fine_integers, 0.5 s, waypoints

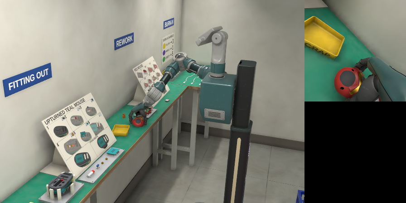R 523 -81 796, 0 -11 -99, 100 2 0, 71, tips 14 0 124, 24 88 125, 6 83 126, -11 43 56, -22 42 50. Base. Camera -220 1731 1656, 32 -88 -35, -94 -34 1
52305,-8139,79590,21454,21869,-1117,7062,1416,17,12424,2415,8821,12508,618,8337,12554,-1055,4281,5561,-2217,4194,5046,0,0,0

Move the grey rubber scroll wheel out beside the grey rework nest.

52337,-8127,79630,21455,21867,-1120,9600,1513,-1238,12326,2323,10539,12464,620,10677,12584,-1042,4088,6114,-2100,3870,5825,2,0,1
